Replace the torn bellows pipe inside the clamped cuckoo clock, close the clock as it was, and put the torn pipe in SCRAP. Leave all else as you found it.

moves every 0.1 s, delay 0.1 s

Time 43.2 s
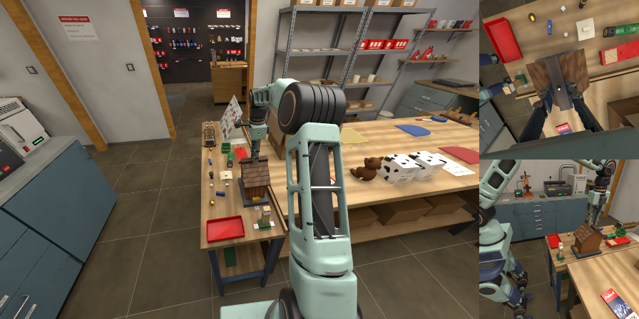C539 R519623408500600500482500598027e532531323

R500498500
R500490500
R500480500
R500472499
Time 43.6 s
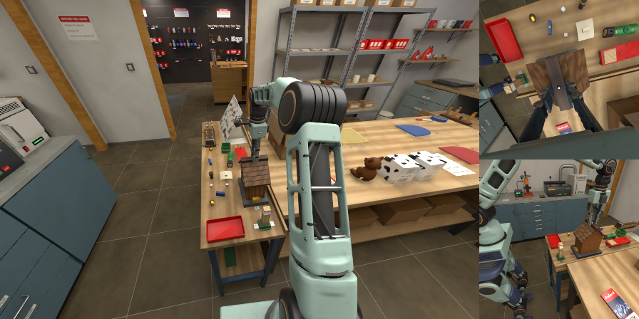C539 R519618408500600500482500598027e532531322

R502468500
R510471500
R522477501
R537492502
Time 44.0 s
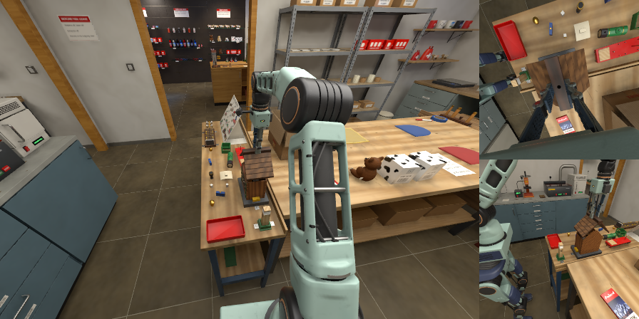C539 R524607408500600500482500598027e534529321

R547506503
R552513503
R552513502
R550514502
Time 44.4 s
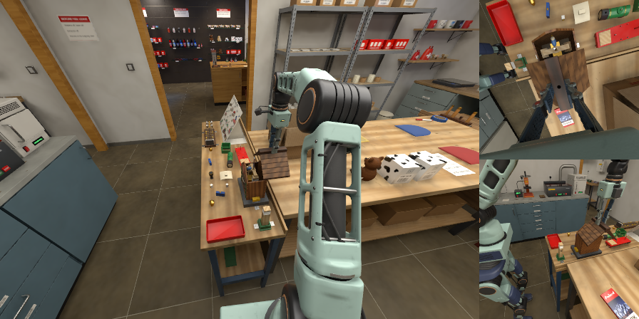C539 R546611409500600500482500598027e543530321

R548518502
R545525503
R540532502
R531540502
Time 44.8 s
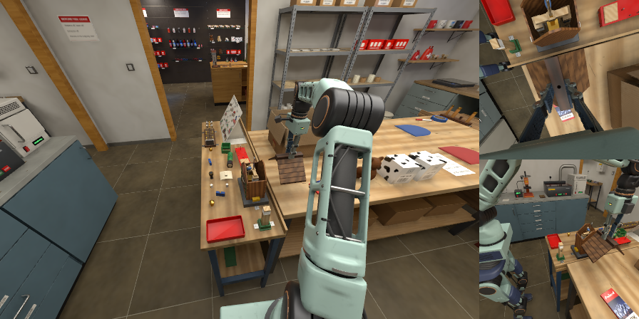C539 R566622409500600499482501598027e551536324

R522545501
R514545501
R506539501e502511508
R502530500e498508506
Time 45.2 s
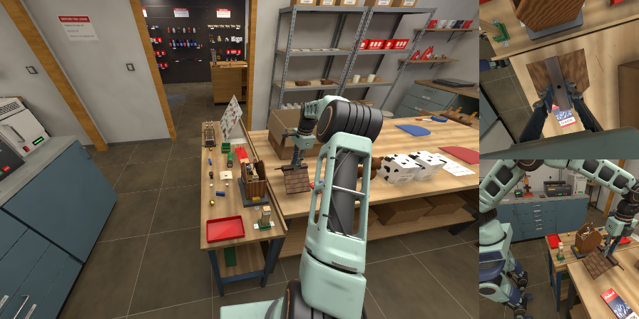C539 R573642410500600499482501598027e555542329

R499521500
R500514500
R500510500
hold
